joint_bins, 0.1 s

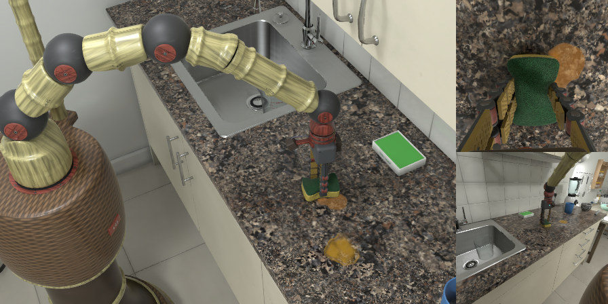R joints -20 46 25 58 0 51 -7, 723 254 941, 0 0 -100, 46 -89 0, 44. Torso joints 327. Camera 973 -871 2252, -29 64 -71, 94 34 -8

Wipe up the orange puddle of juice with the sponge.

130 127 129 129 128 127 126 79 128
